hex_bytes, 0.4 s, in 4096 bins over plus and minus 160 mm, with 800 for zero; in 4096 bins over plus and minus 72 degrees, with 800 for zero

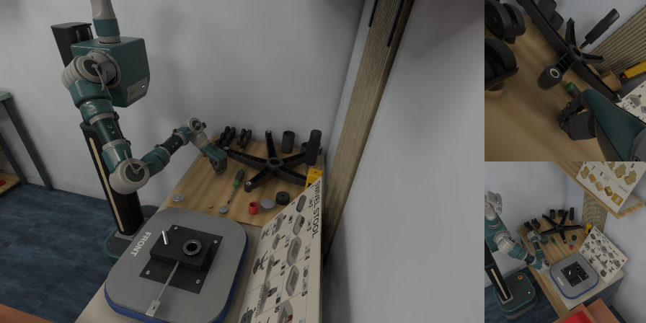R -87 686 913, -1 100 -9, 99 0 -16, 0, tips 15 44 123, 23 50 125, 5 48 124, -11 43 56, -22 42 51. Base. Camera 1429, 1 57 82, 100 -2 0

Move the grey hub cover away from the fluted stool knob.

7A48DB62680D80F8DBA737D85908968409FE85780F9D38647FD7EA8447F57FF82C800800800
